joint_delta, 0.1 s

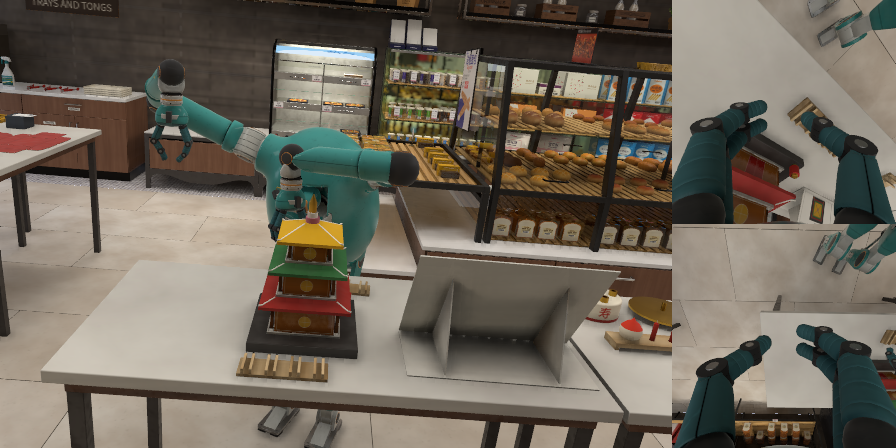R joints 141 94 -84 107 121 -109 -66, 403 -313 314, 0 0 -100, -40 91 0, 27, tips 0 -23 145, 12 22 147, -12 21 147. L joints 119 54 -76 121 -79 89 -120, 394 67 128, 4 4 -100, -84 55 -1, 37, tips 0 27 145, 12 -26 146, -12 -26 147. Torso joints 411. Base. Camera 1729 647 678, -90 -30 -32, -34 94 8

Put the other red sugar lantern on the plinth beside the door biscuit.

R500499500499499500500501t500500500i500500500m500500500 L489524523541530488503501t500500500i500500500m500500500 B500500500
